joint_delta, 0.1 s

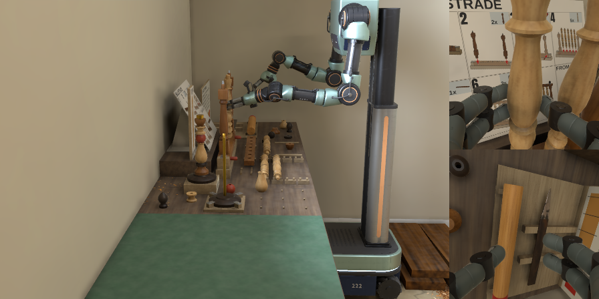R joints -3 11 119 10 -90 -6, 482 -270 209, 43 2 -90, 88 20 42, 38, tips 0 -28 145, 12 27 146, -12 27 146. L joints -1 4 99 42 -32 50, 622 184 248, 89 -33 -30, -35 -94 -1, 25, tips 0 22 145, 12 -21 147, -12 -20 146. Torso joints 822. Base. Camera 474 2559 681, 7 -96 -26, -100 -7 -1

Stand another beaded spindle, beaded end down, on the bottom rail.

R500500500500500500501t500500500i500500500m500500500 L498496493502509490485t500475489i500522492m500519493 B500500500
